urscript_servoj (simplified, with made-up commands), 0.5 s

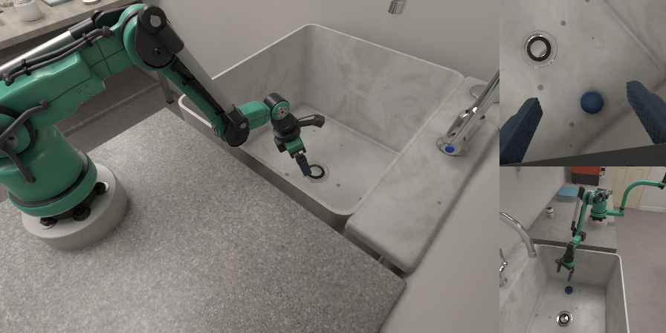R joints 18 77 154 -5 69 -165, 418 -151 771, 31 -19 -93, -53 -85 0, 76. Camera 35 -388 1274, 43 47 -77, 70 -72 -4
servoj([0.3125, 1.3464, 2.6937, -0.0930, 1.2110, -2.8738])
rq_move(1)

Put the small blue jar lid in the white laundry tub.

servoj([0.3003, 0.8769, 2.5707, -0.1373, 1.0806, -2.8438])
